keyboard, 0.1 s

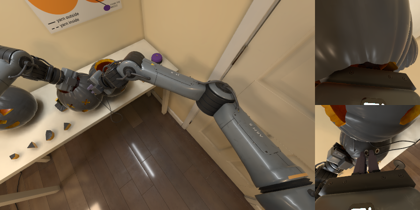R -302 470 328, -77 62 16, 56 77 -30, 12. L -355 513 371, 49 84 24, 32 -43 84, 2. Base. Camera 630, 0 89 46, 100 0 0

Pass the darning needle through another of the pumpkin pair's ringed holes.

L> a1 x2
